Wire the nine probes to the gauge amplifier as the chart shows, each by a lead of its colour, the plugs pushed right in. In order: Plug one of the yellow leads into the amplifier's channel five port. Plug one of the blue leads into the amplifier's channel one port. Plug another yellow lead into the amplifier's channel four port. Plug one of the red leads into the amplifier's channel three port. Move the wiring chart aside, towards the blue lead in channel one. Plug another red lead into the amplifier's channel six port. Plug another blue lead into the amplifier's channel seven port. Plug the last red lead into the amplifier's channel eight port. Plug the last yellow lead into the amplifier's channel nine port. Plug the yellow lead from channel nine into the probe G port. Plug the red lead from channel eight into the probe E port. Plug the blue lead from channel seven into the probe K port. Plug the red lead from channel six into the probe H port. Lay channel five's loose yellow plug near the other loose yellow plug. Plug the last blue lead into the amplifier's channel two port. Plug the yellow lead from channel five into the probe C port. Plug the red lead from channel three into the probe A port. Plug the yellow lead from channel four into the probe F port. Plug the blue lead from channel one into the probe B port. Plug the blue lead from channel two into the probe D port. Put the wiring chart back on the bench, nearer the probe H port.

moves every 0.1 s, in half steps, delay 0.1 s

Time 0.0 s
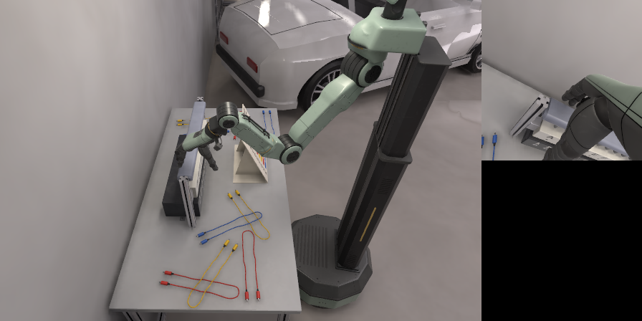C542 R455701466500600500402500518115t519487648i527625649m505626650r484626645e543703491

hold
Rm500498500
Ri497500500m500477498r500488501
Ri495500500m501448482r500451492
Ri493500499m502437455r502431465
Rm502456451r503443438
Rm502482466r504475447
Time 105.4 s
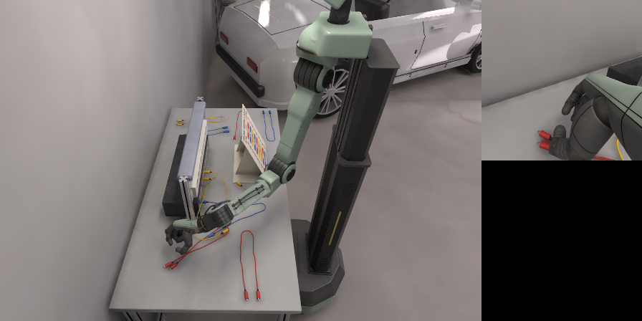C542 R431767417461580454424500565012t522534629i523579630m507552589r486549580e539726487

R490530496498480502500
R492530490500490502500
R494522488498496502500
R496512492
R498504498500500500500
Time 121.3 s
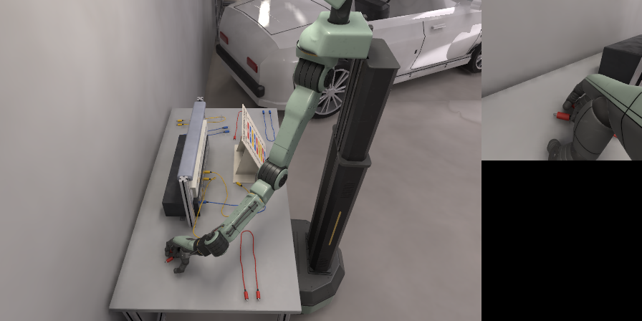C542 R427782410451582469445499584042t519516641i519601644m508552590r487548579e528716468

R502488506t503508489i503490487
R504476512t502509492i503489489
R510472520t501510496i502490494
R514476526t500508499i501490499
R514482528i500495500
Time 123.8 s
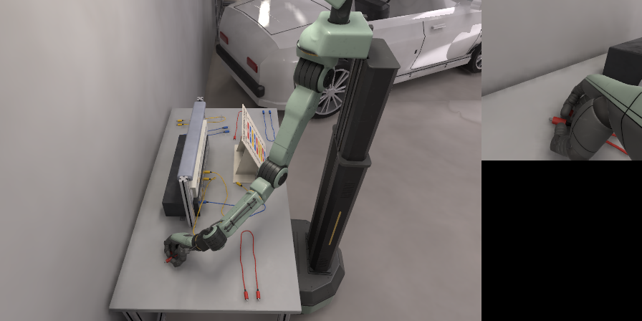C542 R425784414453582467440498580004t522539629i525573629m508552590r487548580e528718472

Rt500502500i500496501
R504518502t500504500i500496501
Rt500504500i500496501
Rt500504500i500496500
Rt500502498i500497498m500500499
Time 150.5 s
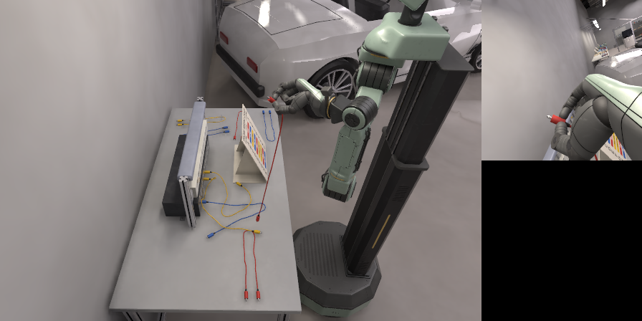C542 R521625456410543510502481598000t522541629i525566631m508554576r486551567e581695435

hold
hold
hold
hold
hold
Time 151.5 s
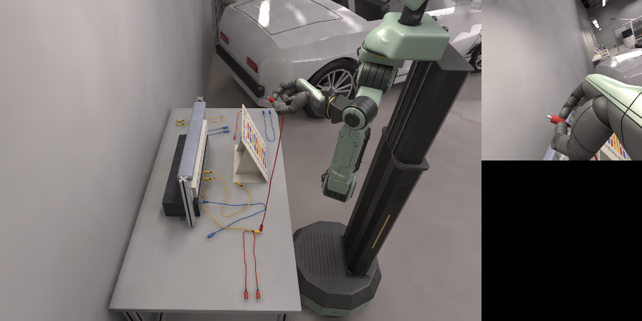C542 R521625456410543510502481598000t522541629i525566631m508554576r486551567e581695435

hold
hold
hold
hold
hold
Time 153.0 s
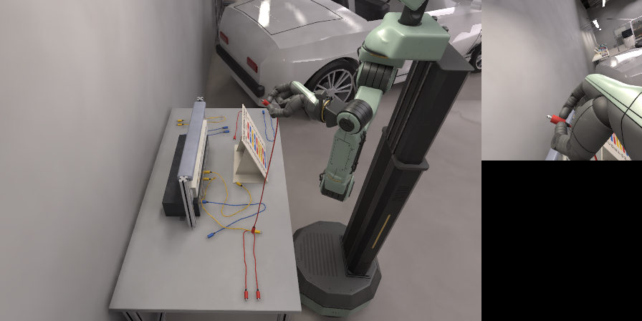C542 R516625451410543510502481598000t522541629i525566631m508554576r486551567e579694435

R464498466
R460498462t500510496i502490494r500500501
R458498460
R456498458t501512495i503488493
R456498456t502514493i503486491
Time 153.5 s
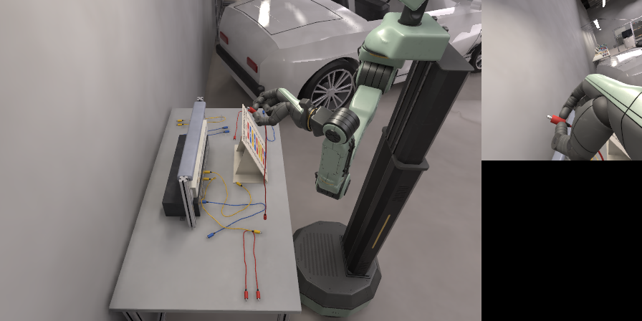C542 R505625441410543511503481598000t522541629i525566631m508554576r486551567e575690434

R456498456t502516492i502485490
R454498456t503518491i501483489
R454498456t503519490i503482487
R456498456
R456500456
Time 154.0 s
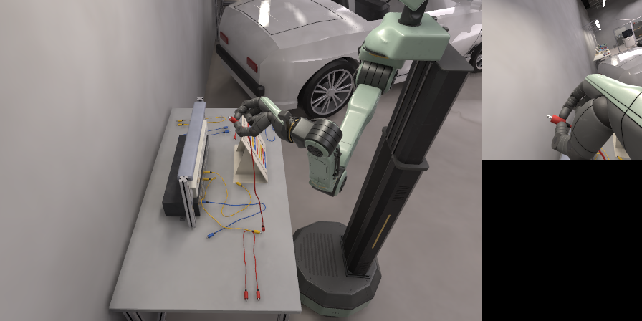C542 R492625429410543511503481598000t522541629i525566631m508554576r486551567e570683432

R456498456
R454498456
R454498456
R456500454
R456500454
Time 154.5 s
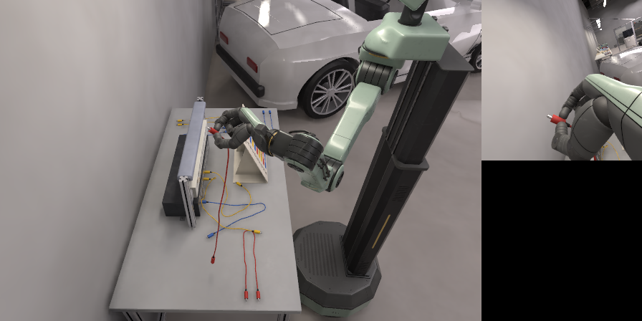C542 R479625416410543511503481598000t522541629i525566631m508554576r486551567e565674429

R456500456
R458502458
R460508458
R466518466
R474528476
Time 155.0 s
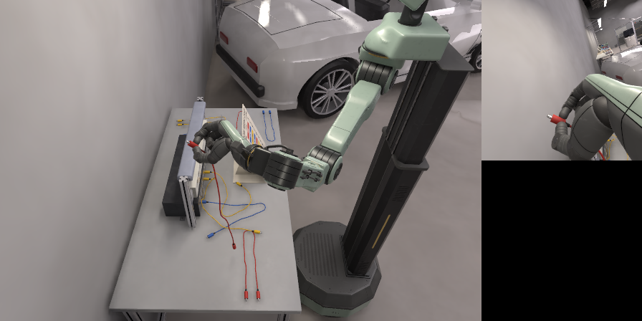C542 R467626404410543511503481598000t522541629i525566631m508554576r486551567e560662426

R484540490
R492550502
R498554508t503517491i504483488
R500554510t502513494i502487492m500500499r500501499
R500550512t502508496i502491494
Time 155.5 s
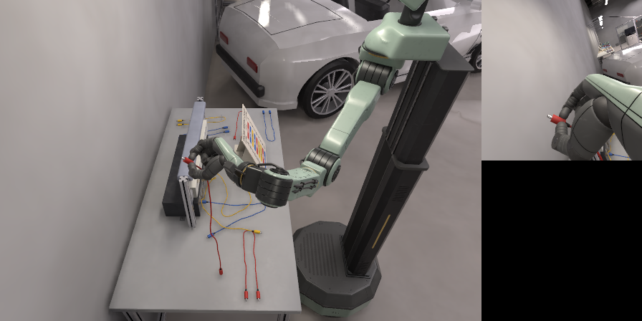C542 R464639403410543510502481598000t522541629i525566631m508554576r486551567e560666428

R500544510
R500538508
R500530508t501509496m500500501
R500524508
R500518506
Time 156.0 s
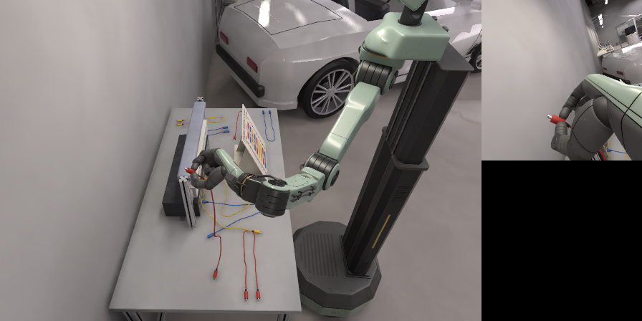C542 R464650405410543510502481598000t522541629i525566631m508554575r486552567e562674432

R500514502
R500508502
R500504502
hold
hold
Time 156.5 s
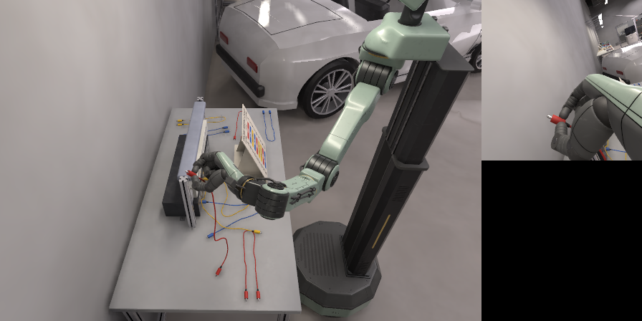C542 R464653406410543510502481598000t522541629i525566631m508554576r486552567e562677433

hold
hold
hold
hold
hold
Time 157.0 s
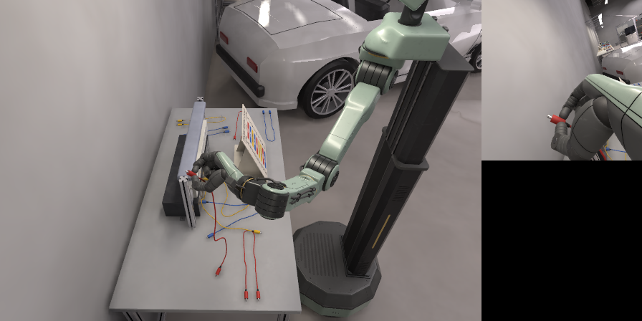C542 R464653406410543510502481598000t522541629i525566631m508554576r486552567e562677433

hold
hold
hold
hold
hold
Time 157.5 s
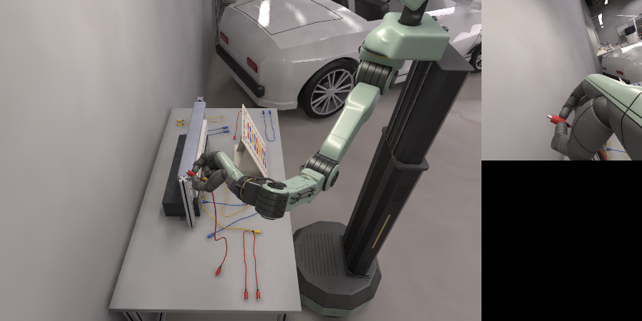C542 R464653406410543510502481598000t522541629i525566631m508554576r486552567e562677433

hold
hold
R508514510500500498500
R516530522498500496500
R520542530498500494500
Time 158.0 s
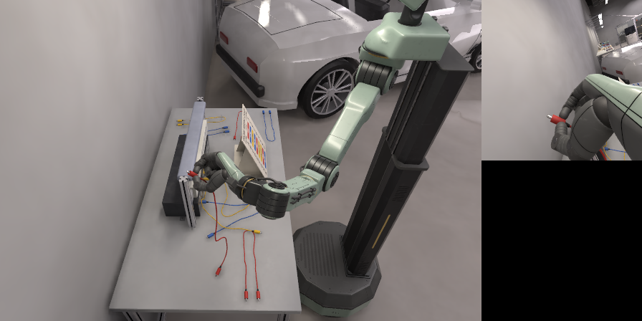C542 R465655407411544510502481598000t522541629i525566631m508554576r486552567e563678433

R524548538498502492500
R530562546498502488500
R535574552498502486500t501511495i502489493r500499501
R537578558496502486500t501513494i503487492
R537578560496502488500t501515493i503485491
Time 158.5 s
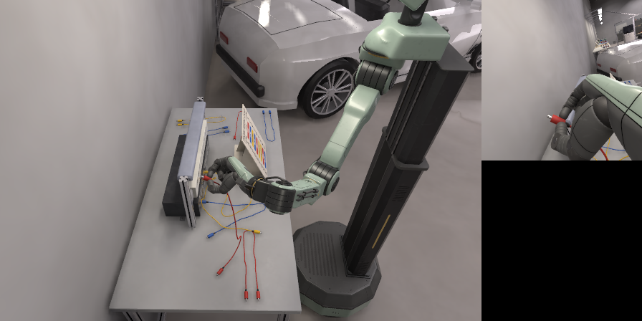C542 R473673420416553509500484599000t522541629i525566631m508554576r486552567e568693442

R535578560498502486500t502516492i504484490
R533578560496504486500t502518491i504482488
R531578562496504486500t502519490i504481487
R529578562498502486500
R529578564498502486500
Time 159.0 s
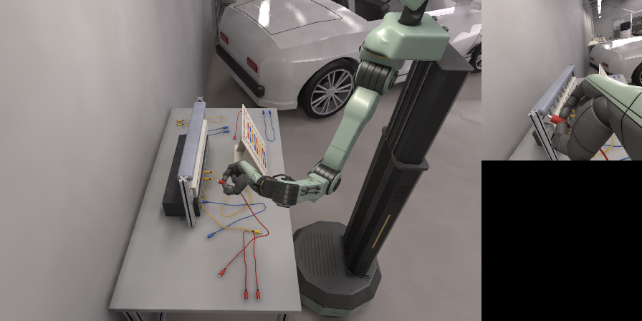C542 R483695436423563507500488599000t522541629i525566631m508554576r486551567e576709457

R529578566496502486500
R527578564496502484500
R523578566498504484500
R521578568498504486500
R519576568496502486500t502517491i503483488
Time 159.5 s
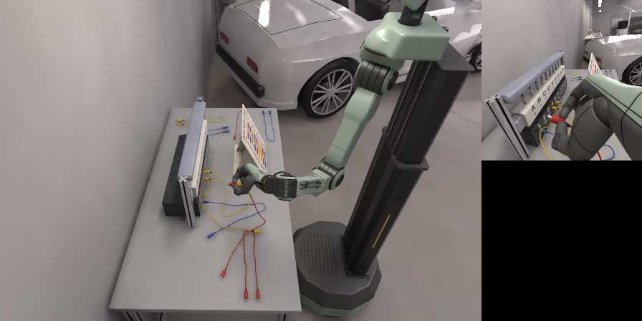C542 R490718455432573506500491600000t522541629i525566631m508554576r486551567e585721473

R515576570496502486500t502516492i503484489
R513576572496502486500t502517491i503483488
R509576572496502484500t502519490i503482487
R503576572498502484500
R497574572498500486500
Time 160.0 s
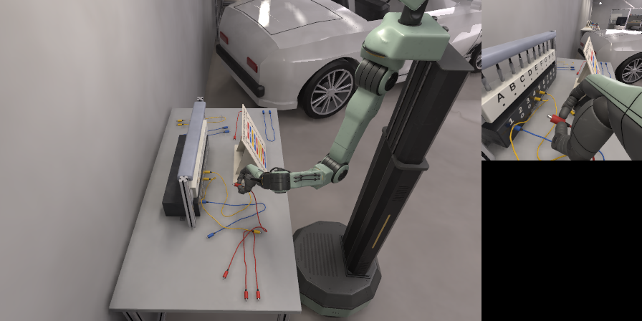C542 R494740474443582504501496600000t522541629i525566631m508554576r486551567e594727488

R489572574496500486500
R475568574496502486500
R463564572496502488500
R445558567498502490500
R429552557500502492500
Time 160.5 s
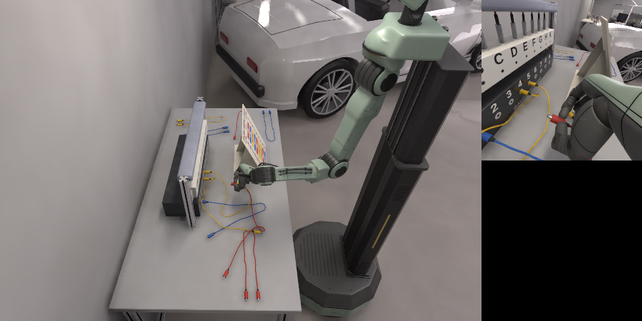C542 R488760495454589501501500600000t522541629i526566631m508554576r486551567e596729496

R416544545500500494500
R410538533500500496500
R412536521
R422534511
R446528503
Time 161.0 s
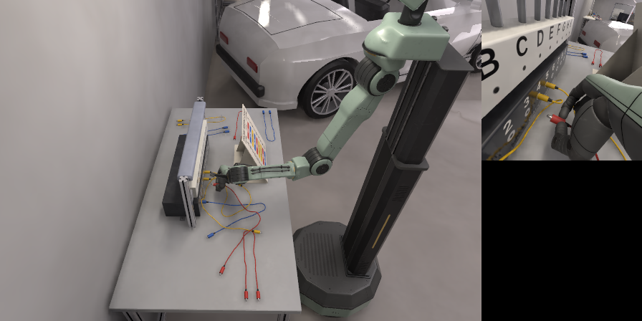C542 R465773505459591501502500600000t522541629i526566631m508554576r486551568e578723495

R468516500
R486506498
hold
Rt503517491i503483488
Rt502513494i502487491m500500499r500501499
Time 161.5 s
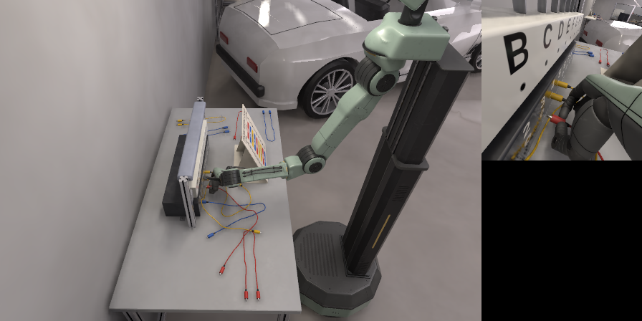C542 R459776505458591501502500600000t522541629i526566631m508554576r486551568e570719494

R498498500t501508496i501490494
hold
R496496502500498498500
R494494502500498496500m500500501
R494494500500498496500
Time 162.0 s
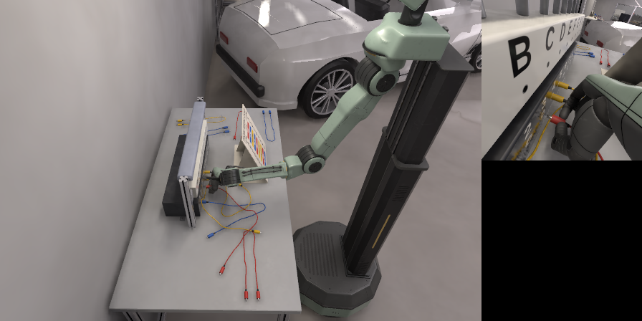C542 R459775505459591500501500600000t522540629i525566631m508554575r486552567e569719494

R494498500
R494500500
R494500500
R494498500
R492498500
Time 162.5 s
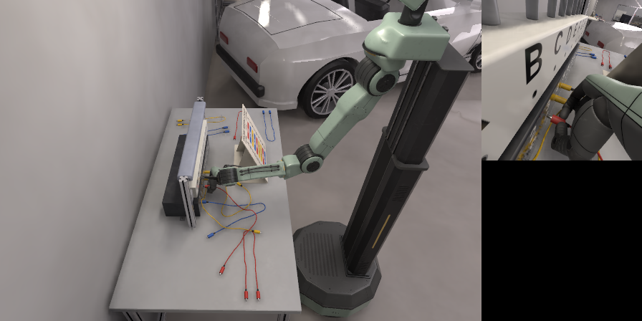C542 R457775505461592500500500600000t522540629i525566631m508554576r486552567e567718494

R492500500
Rt501510496i502490493r500499501
R496498498t502512495i503488492
Rt502514494i503486491
Rt502515493i502484490
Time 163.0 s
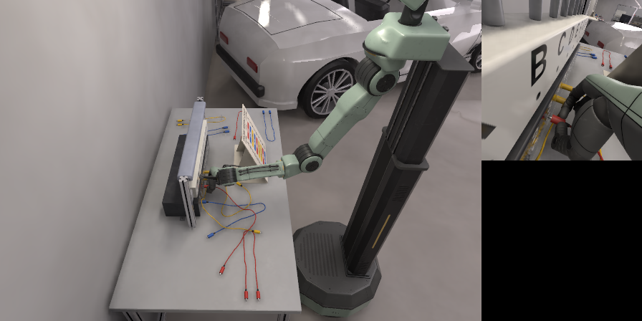C542 R456775505461592500500500600000t522541629i527567632m508554576r486551567e566717494

Rt503517492i501482488
Rt504518490i503481486
hold
Rt504516492i504483488
Rt504517491i504482487
R498498500t504518491i504481487
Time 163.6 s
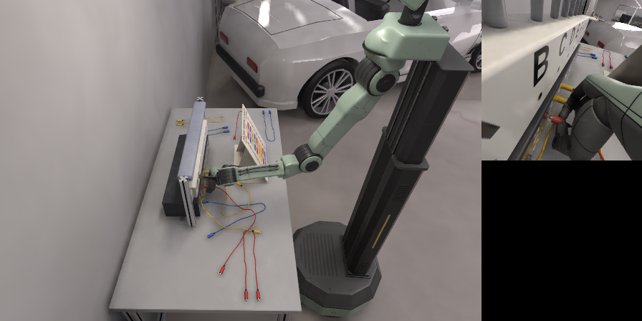C542 R456775505461592500500500600000t521541629i525566632m508554576r486551567e566717494

R498496500
R496496498
R494494498
R490494498
R488494498
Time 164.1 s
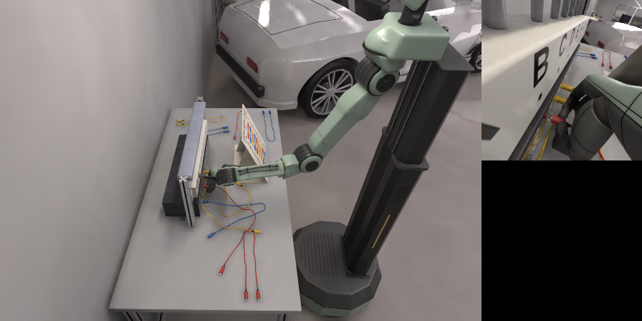C542 R456775505461592500500500600000t521541629i525567632m508554576r486551567e566717494

R486496498
R484496498
R484496498
R484498498
R484496498
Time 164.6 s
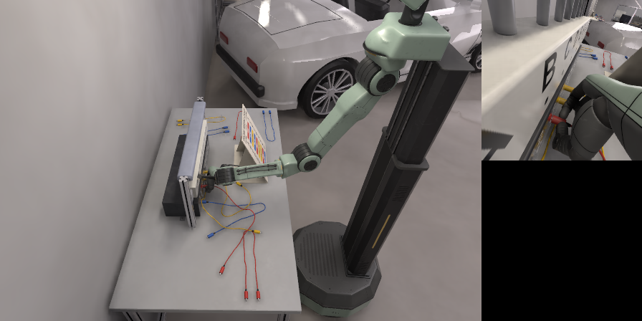C542 R454774505461592500500500600000t521541629i525567632m508554576r486551567e564716493

hold
R490498498
R500500498
R504500500
hold
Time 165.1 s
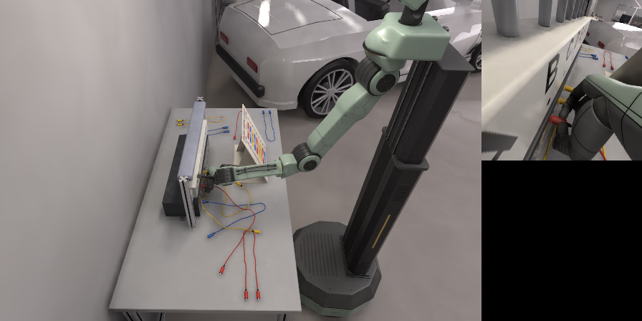C542 R454774505460592500500500600000t520541629i525567632m508554576r486551567e564716493

Rt505517491i503482487
Rt504512494i502486490m500500499r500501499
Rt504509496i502489493
R500498498t501505498i499493496
R498498496t498500500i497499499m500500501r500499501
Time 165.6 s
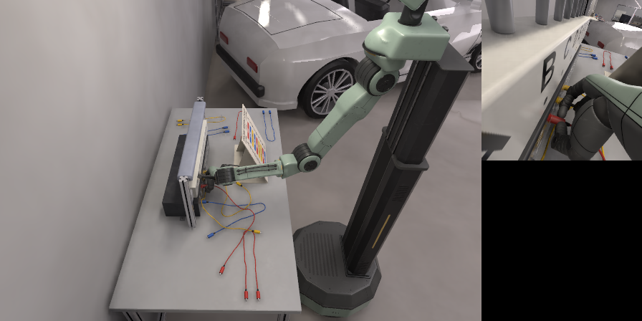C542 R455775505461592500500500600000t523541629i529567632m508554575r486552567e564716493

Ri499500500
Rt500499500i500501500
R506498498i500501500
R512492500t500498500
R524480500t500495500i499505499
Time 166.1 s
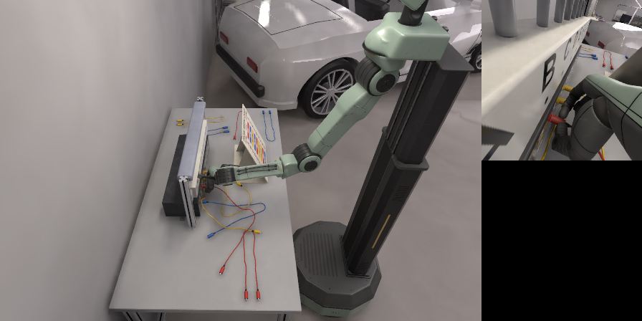C542 R455774505460592500500500600002t521540629i526568632m508554576r486551568e565717493

R538466500t500496500i498507499m500499506r500498505
R548450500t501499500i499505499m500498509r500497508
R556438501t501502500m500498509r500497508
R556436501m500500507r500499506
R546442500r500500504
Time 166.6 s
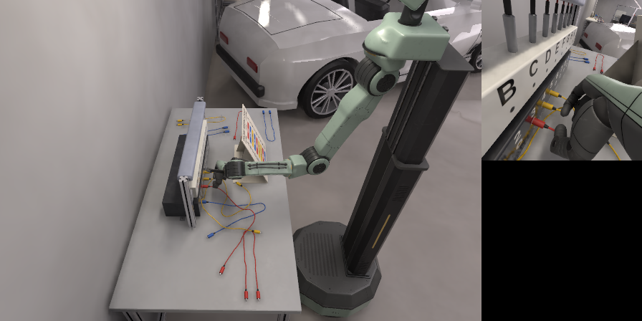C542 R466763504460592500500500600007t522537629i524575631m508552584r486548575e576722495

R534456500i499500500m499501503
R522472500
R510486502m500500501
R502494502r500500501
R500498500
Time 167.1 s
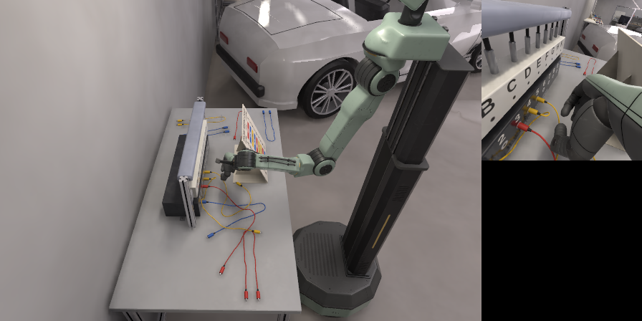C542 R474752504460592500500500600006t522538629i524575631m508553589r486548579e581724496

hold
hold
Rt500499501i500501502m500500501
Rt501492509i498511512m499501513r500499506
Rt500474519i498529519m498511537r499503530
Rt501463518i501541514m497545554r498527556
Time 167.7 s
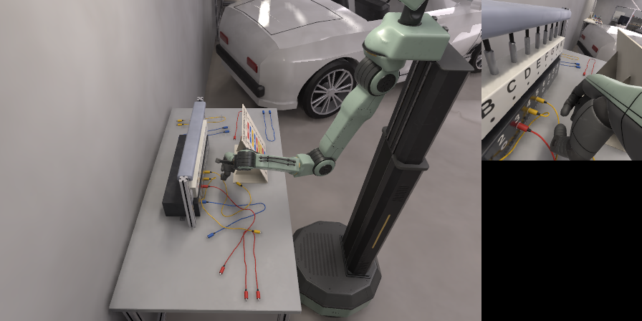C542 R474752504461592500500500600011t522536632i523579636m508552593r486548582e581724496

Rt500463509i503532505m498569543r497566555
Rt497475500i505518499m499558519r499566531
Rt497487498i504507499m500528503r500542507
Rm500509499r500517498
Rr500511499
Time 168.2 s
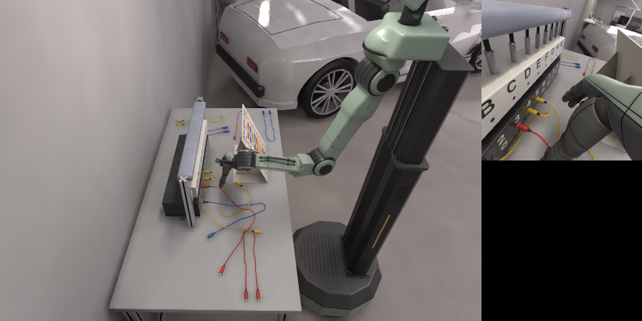C542 R474752505461592500500500600115t520488648i526624650m505623650r484615647e581724496

R498494502498498498500t499505501i500497500m500497499r500497499
R492484504498494494500t499508501i500494500m500492500r500490500
R482466512498488484500t500510501i500492500m500490500r500489500
R472448524496480474500t500510500i500493499m500490500r500491500
R470436542492472470500t500510500i500493499m500490500r500491500
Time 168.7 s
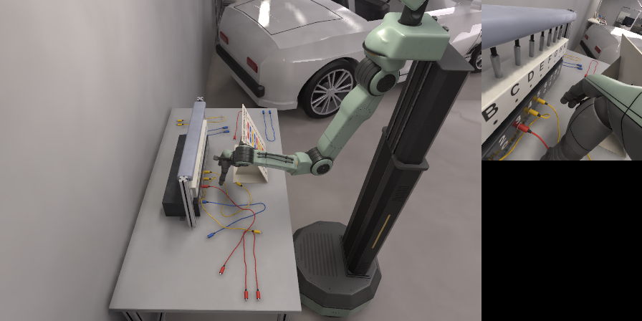C542 R473748506466594497495501600101t519496649i527615651m505617650r484613645e577723496

R477436562492464466500t500511500i500492500m500489500r500490500
R487444578492460468500t500511500i500490500m500489500r500490500
R497456590492462472500t500511500i500490500m500489500r500490500
R507468596492464476500t500510500i500490500m500489500r500489500
R517482598494466482500t500509500i500490500m500489500r500490500
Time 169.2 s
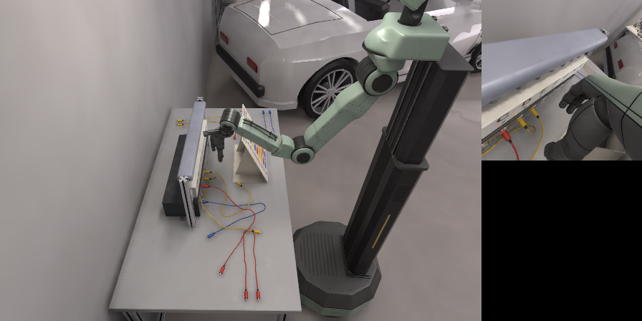C542 R469733523499599484465515592069t519513649i527601650m505600650r484598645e560714506

R521492596494470486500t500509500i500489500m500495500r500495500
R523498586496476490500t500502500i500495500m500495500r500497500
R523500566498482494500t500503500i500496500m500496500
R516502542498488496500t500501500m500499500
R508502524500494498500t501512498i500492498m500498499
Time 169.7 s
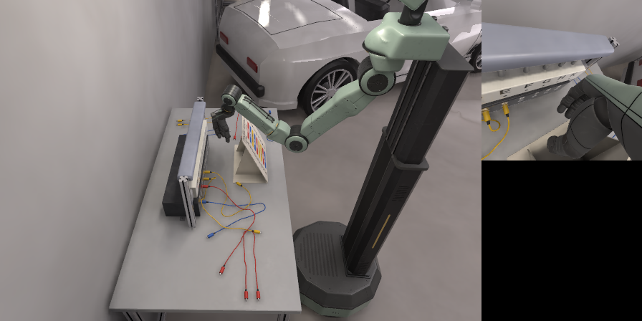C542 R475730547516597480444525579047t519522649i527589650m505588650r484588645e558712520

R504502510t500502500i500499500m500499500
hold
hold
hold
R500496500
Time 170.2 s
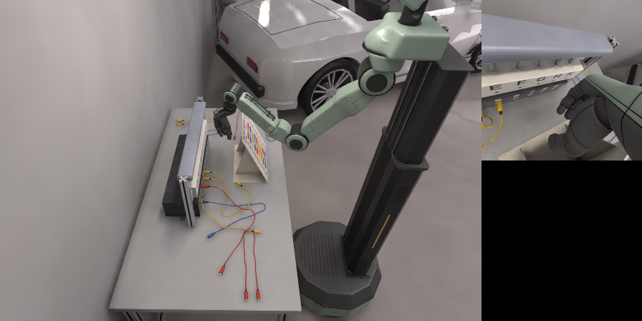C542 R477731550517597481442526578041t519526649i527586650m505587650r484588645e558712521

R500486500e498486500
R500472500e500470500
R500460500e498458500
R500450500e496456502
R500450500e496456502
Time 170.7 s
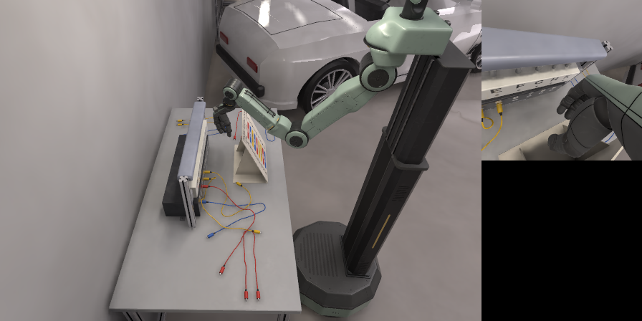C542 R476725550517597481443526578042t519526649i527586650m505587650r484588645e558706521

R500456500e498458500
R500460500e500460500
R500460498e500460500
R500460498e500460500
R500462500e500460500
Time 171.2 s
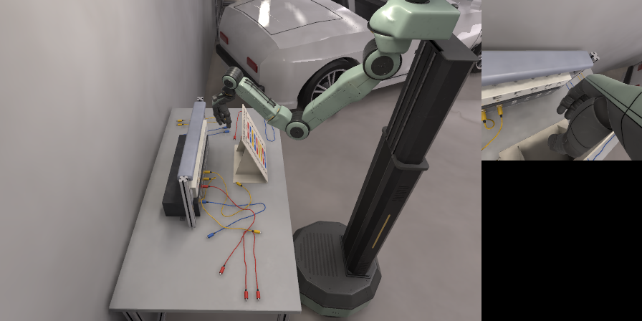C542 R476712550517597481443526578042t519526649i527586650m505587650r484588645e558694521

R500462500e500460500
R500468500e502462500
R500480500e506470500
hold
hold
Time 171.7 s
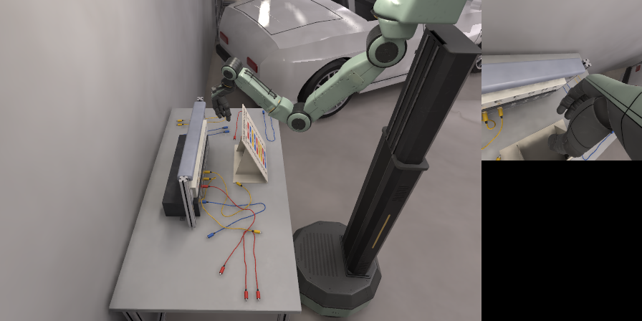C542 R476703550518597481442526578042t519526649i527586650m505587650r484588645e558684521

hold
hold
hold
B499500502
B494500512
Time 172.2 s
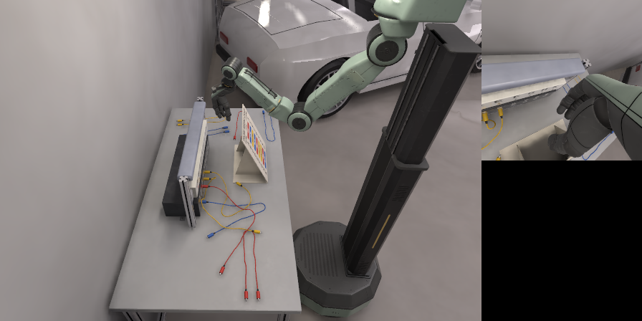C542 R476703550517597481443526578042t519526649i527586650m505587650r484588645e558684521

B488500527
R504498496 B483499540
B480499547
B480499547
R500498500 B483499540
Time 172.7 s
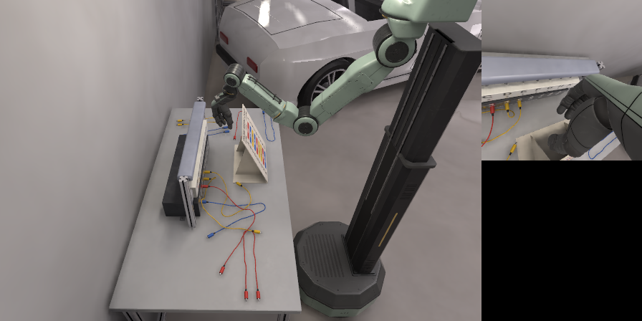C542 R479703532520597483434526571042t519526649i527586650m505587650r484588645e564684512

B488500529
B494500513
R497502506
hold
hold
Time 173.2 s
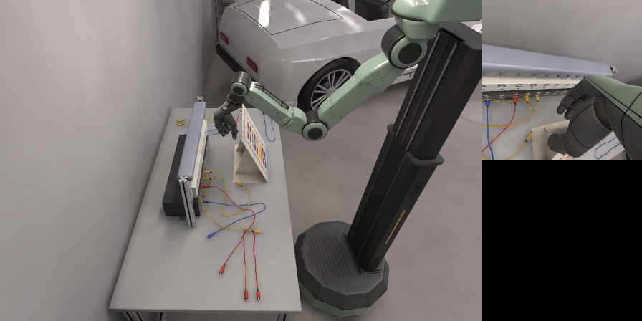C542 R483703517521597485428526564042t519525649i527586650m505587650r484588645e569684505

hold
R504498511500494500500
R507498528498486498500
R512498555497474495500
R515498578497462495500
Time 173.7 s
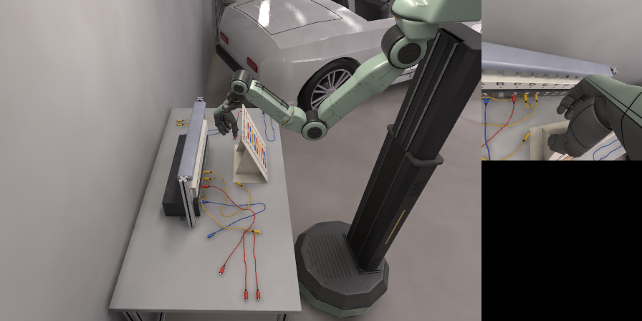C542 R484703520522596485425527561042t519525649i527586650m505587650r484588645e569684507

R523498592497454495500
R528496599495450495500
R528496599495450495500
R527500593497452495500
R525508572498462498500
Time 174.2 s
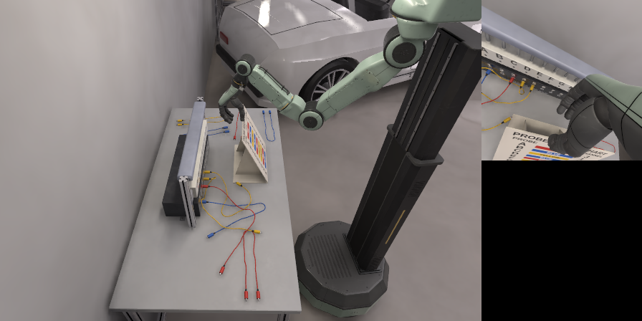C542 R490702546532595494408533522042t519525649i527586650m505587650r484588645e570682523

R521516549498474500500
R518522524498486500500
R513524507
R506514501
R502504500
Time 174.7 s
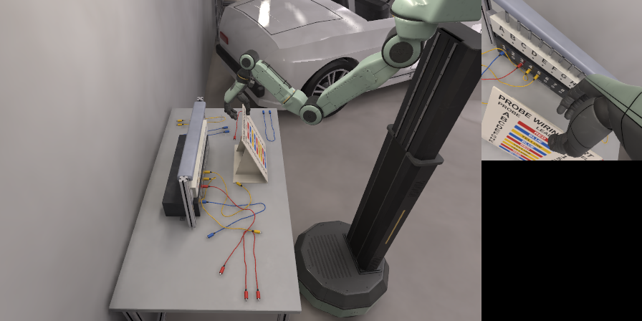C542 R496706558534594499406534500042t519525649i527586650m505587650r484588645e573682529

hold
hold
R502506498
R505516497
R509528498
